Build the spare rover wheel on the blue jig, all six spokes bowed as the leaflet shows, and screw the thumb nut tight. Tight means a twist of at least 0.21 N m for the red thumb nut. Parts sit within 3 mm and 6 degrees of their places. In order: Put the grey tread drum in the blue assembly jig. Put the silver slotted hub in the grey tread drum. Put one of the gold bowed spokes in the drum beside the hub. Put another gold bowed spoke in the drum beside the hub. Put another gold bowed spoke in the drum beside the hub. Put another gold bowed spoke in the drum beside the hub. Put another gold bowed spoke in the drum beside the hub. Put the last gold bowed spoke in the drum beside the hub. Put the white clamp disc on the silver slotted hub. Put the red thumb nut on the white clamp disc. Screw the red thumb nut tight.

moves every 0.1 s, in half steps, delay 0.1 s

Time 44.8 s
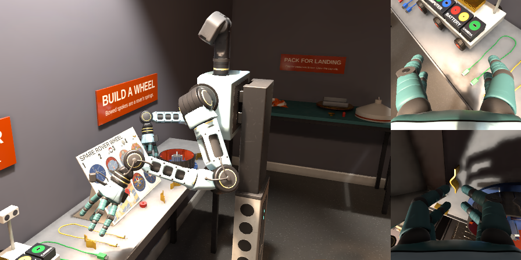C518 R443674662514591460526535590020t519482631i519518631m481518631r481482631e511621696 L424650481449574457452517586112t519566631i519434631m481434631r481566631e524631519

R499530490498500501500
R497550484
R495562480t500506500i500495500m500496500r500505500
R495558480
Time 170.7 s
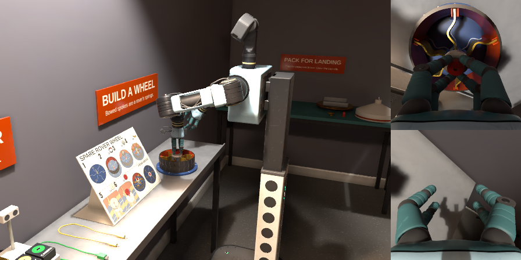C518 R486652758441574531484451586070t519457631i519543631m481543631r481457631e582589778 L476669686499600500489500599011t519514631i519487631m481494630r481509631e470591613

L499498496t500511500i500490499m500482501r500515499
Lt500506501i500493500m500481501r500511500
L501498497500500500500t499500500i500498500m500491500r500504500
Lt500498500m500499500
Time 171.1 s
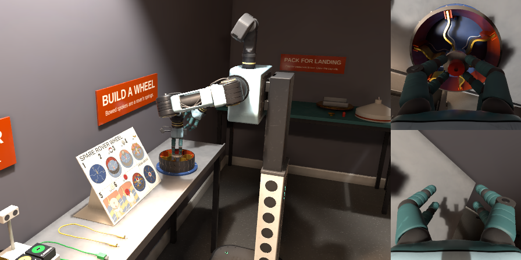C518 R486652757441575531484451586070t519457631i519543631m481543631r481457631e582589778 L475669686499600500497500600030t519523631i519478631m481477631r481522631e470591613

L502498499500492500500m500503500
L501500497500454500500
L501500497500412500500e502506499
L501500496500380500500
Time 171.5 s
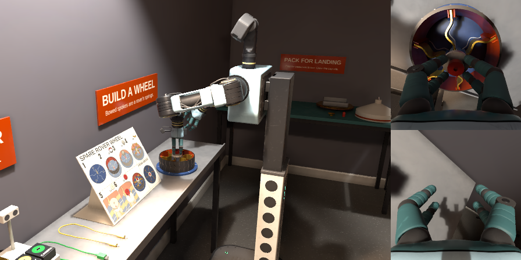C518 R486652758441575531484451586070t519457631i519543631m481543631r481457631e582589778 L475669686499600500476500597027t519522631i519478631m481478631r481522631e470592613

L501498497503366501500
L501498497503364501500
L501498497503362501500
L501500497500362500500
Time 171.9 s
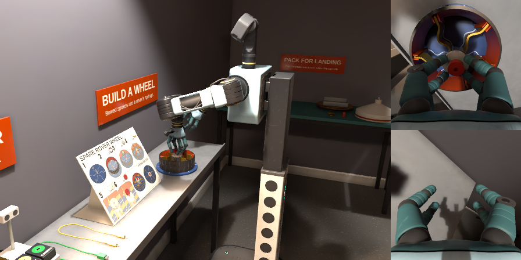C518 R486652758441575531484451586070t519457631i519543631m481543631r481457631e582589778 L475669686499600500420499559027t519522631i519478631m481478631r481522631e471593612

L501500497500362500500e506518498
L502500499502364499500
L501500497503364501500
L501500497503364501500
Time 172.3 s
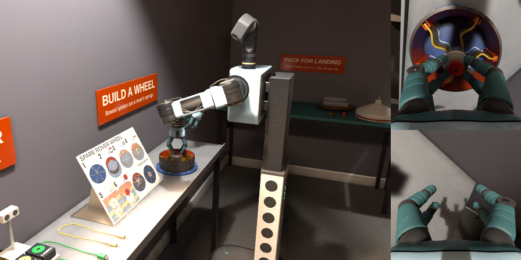C518 R486652758441575531484451586070t519457631i519543631m481543631r481457631e582589778 L475669686499600500404499473027t519522631i519478631m481478631r481522631e472598611

L501500496500362500500
L501498497500362500500e510520499
L501498497501362502500
L502500499503364501500
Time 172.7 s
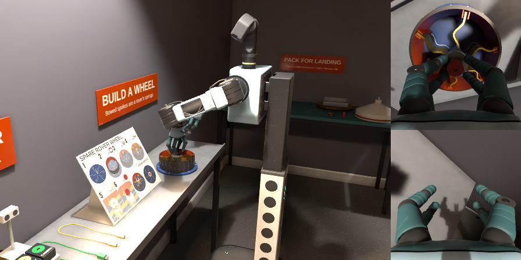C518 R486652758441575531484451586070t519457631i519543631m481543631r481457631e582589778 L475669686499600499454499411027t519522631i519478631m481478631r481522631e474602610

L501500497503364501500
L501500497503364501500
L501500497503362501500e512524498
L501498497503362501500
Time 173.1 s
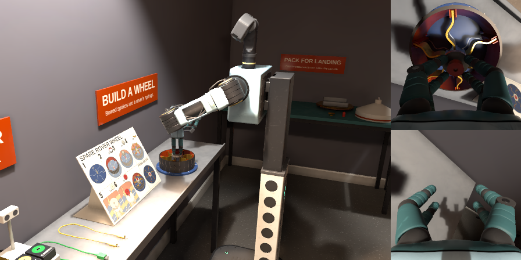C518 R486652758441575531484451586070t519457631i519543631m481543631r481457631e582589778 L475669686499600499522500402027t519522631i519478631m481478631r481522631e476606610

L503498497503362501500
L501498497503364501500
L501500497503364501500
L501500497502364499500e520528503
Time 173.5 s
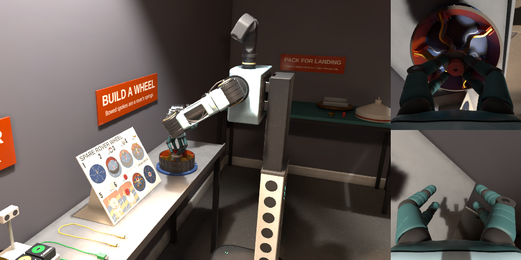C518 R486652758441575531484451586070t519457631i519543631m481543631r481457631e582589778 L475669686499600500586501449027t519522631i519478631m481478631r481522631e478610609

L503500497500362500500
L501500497501362502500
L501500497501362502500t500496500i500505500m500504500r500495500
L501500497503364501500e527528503
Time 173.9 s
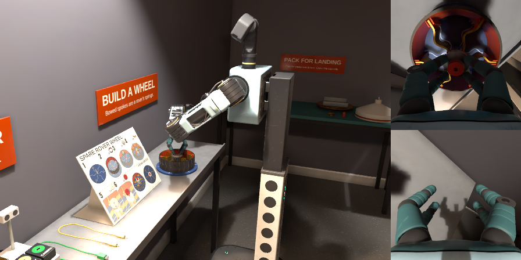C518 R486652758441575531484451586070t519457631i519543631m481543631r481457631e582589778 L475669686499600499593501537026t519521631i519479631m481479631r481521631e483617610

L503500497503364501500t500496500i500505500m500504500r500495500
L501500497501364502500t500496500i500505500m500504500r500495500
L501500497501378502500t500496500i500505500m500504500r500495500
L501500497501452502500t500496500i500505500m500504500r500495500
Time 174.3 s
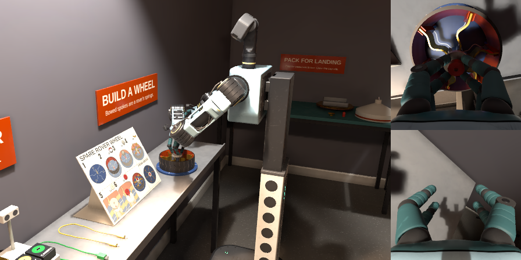C518 R486652758441575531484451586070t519457631i519543631m481543631r481457631e582589778 L475669686500600500547501588015t519516631i519484631m481483631r481516631e487620610

L501500497501538502500t500496500i500505500m500504500r500495500e487488498
L501500497498604501500t500496500i500499500m500504500r500500499
L501498497498630501500t500496500m500504500
L501498497497638499500t499496501m500504501r500502500
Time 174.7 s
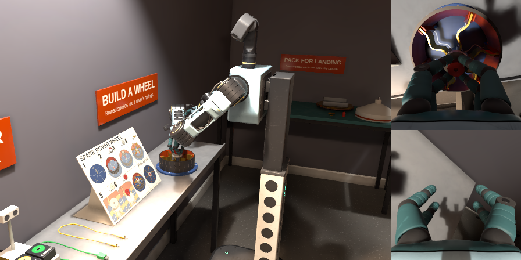C518 R486652758441575531484451586070t519457631i519543631m481543631r481457631e582589778 L475669686499600499563501578008t519511631i519487631m481488631r481513631e487620610

L501498497499638498500t499495500m500504500
L501500497499638498500t499494500m500506500e469466496
L501500497499636498500m500507499
R501498497 L501500497499636498500t499497499i500502500m500504499r500499500
